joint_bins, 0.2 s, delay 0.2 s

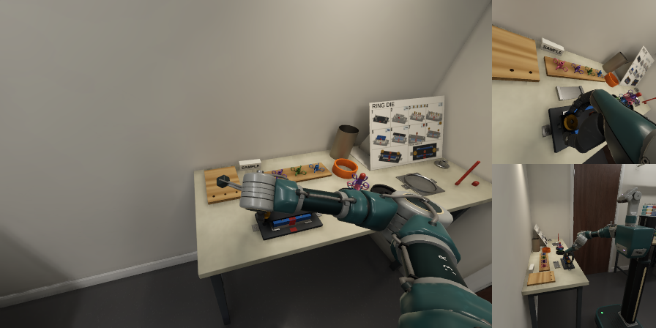R joints 67 46 -73 125 41 -113 104, 479 -149 75, -1 -1 -100, 78 -62 -1, 39, tips 15 20 124, 23 74 125, 6 73 125, -10 41 60, -21 40 53. Torso joints 617. Base. Head -11 38. Camera 138 -20 551, 77 -15 -62, -19 -98 0

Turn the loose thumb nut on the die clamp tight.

128 158 127 133 141 199 50 103 128 128 128 128 128 128 128 128 128 128 128 129 128 128 129 129 128 128 128 128 128
